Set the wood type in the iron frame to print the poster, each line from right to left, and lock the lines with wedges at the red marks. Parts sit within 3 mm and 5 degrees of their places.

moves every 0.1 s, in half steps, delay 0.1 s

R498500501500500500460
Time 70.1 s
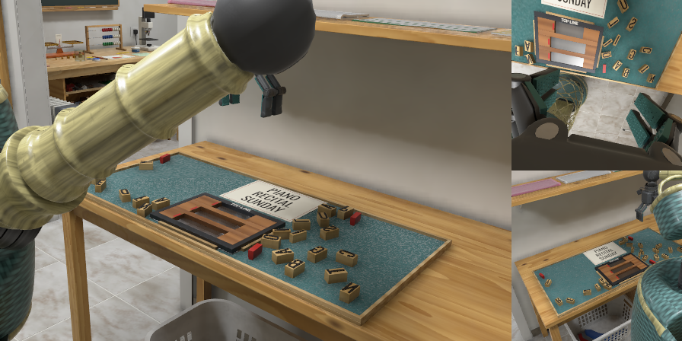C520 R499567528500600501570501429112e502514408

R498508501500504500460
R500522500500508500460
R501548502500518500460
R502578503500530500480e512514504
R506600506498538501500e516518511
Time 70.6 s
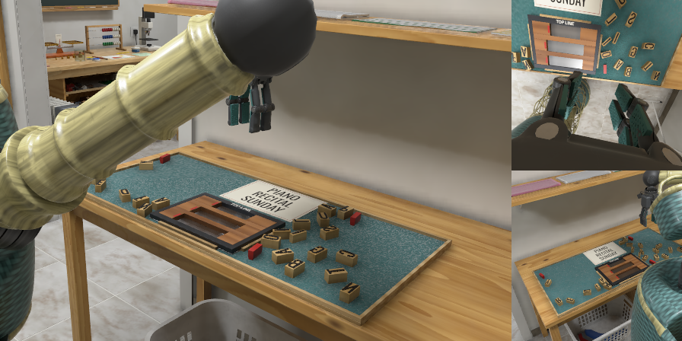C520 R499575529500600501563500422053e502515408

R513610511499542503500e518516522
R524610521498544504500e522516533
R535608528499544505500e525518546
R546602538498544508500e527520554
R558590547499544510500e528522562
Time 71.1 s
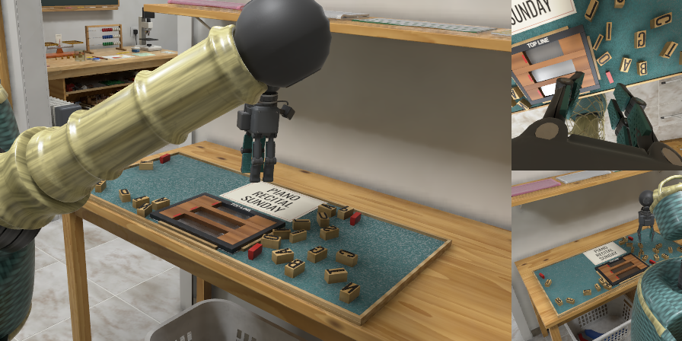C520 R506604534496600499527500404052e508519416

R570578554498546513500e529526569
R579566562499546514500e530532570
R585554568502544515500e529536569
R589544570504544514500e526538566
R592534571504546514500e524540563
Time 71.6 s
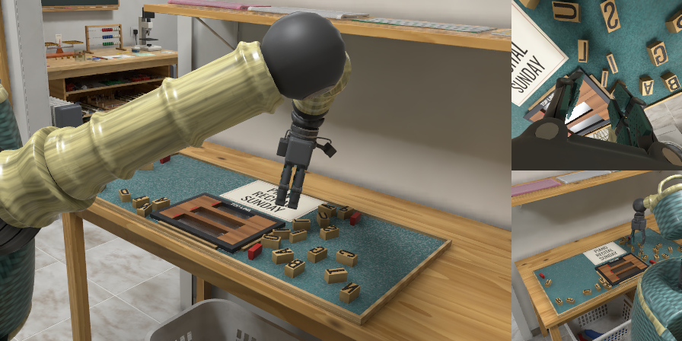C520 R526623550482598502485500401052e516527435

R594524575507546515500e523544561
R595516576509546515500e521544558
R595510576511546514500e518546557
R590504572512544512500e515544552
R582500567512540512500
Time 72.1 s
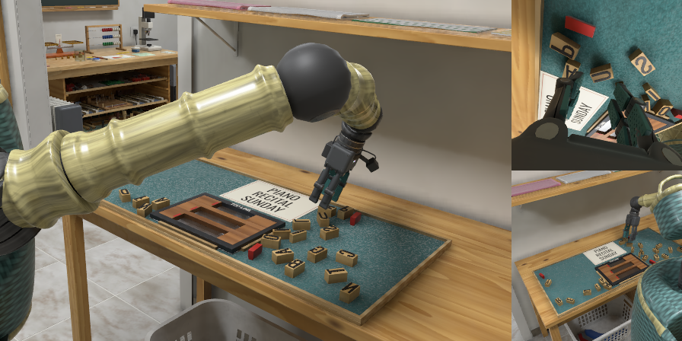C520 R551629569471594518446499416052e522539452

R565498554510532508500
R543502537508522505500
R521500520505510501500
R509498507504504500500
hold
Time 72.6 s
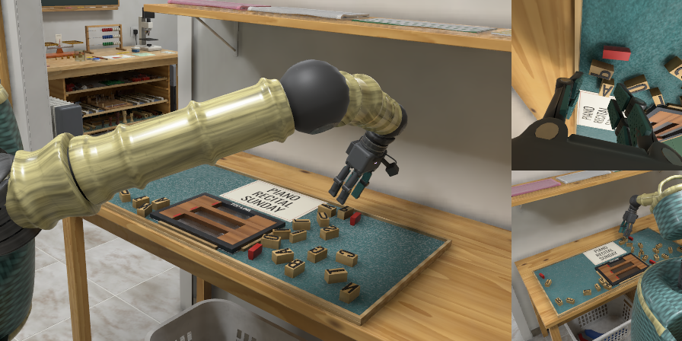C520 R564630579470591529429499429052e523546462

hold
hold
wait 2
R498496501
hold
hold
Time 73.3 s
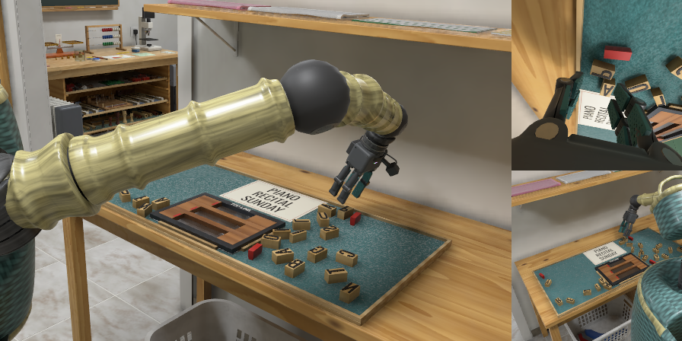C520 R564630580470591530429500430052e524546461

hold
R495512499
R493524497500498500500
R496528498
R500524500e505514501
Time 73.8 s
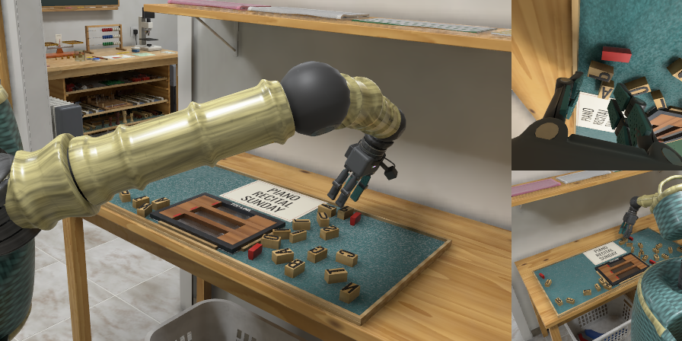C520 R563633579470591530430500429052e524547461

R498518501e505514501
R498514501e503510501
R498508501e501504502
Re501500502
hold
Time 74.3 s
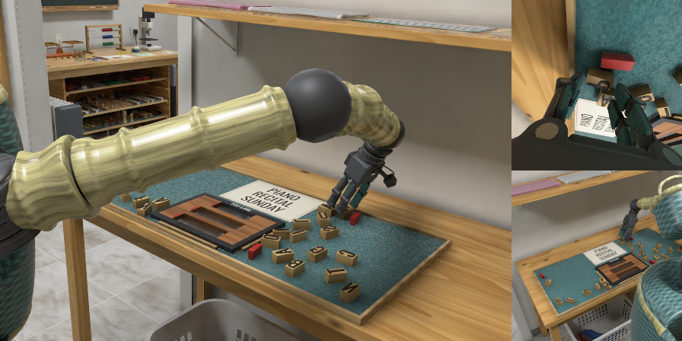C520 R563637579470591530430500429052e525550462

R498500501499500498479
hold
hold
hold
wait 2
R500478500
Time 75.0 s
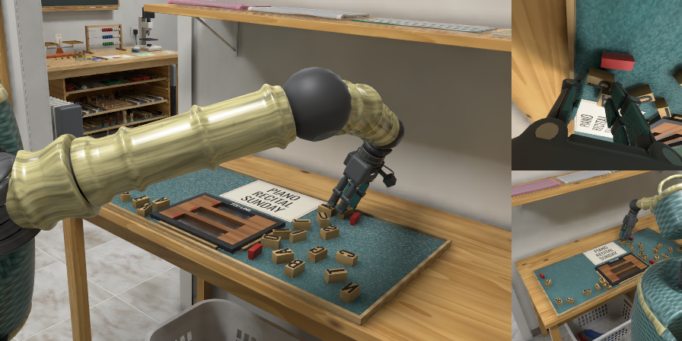C520 R563637579470591530430500429041e525549462

R499456498
R495446499500494500500
R487450498500486500500e497490495
R476464496500470500500
R464476491501452502500
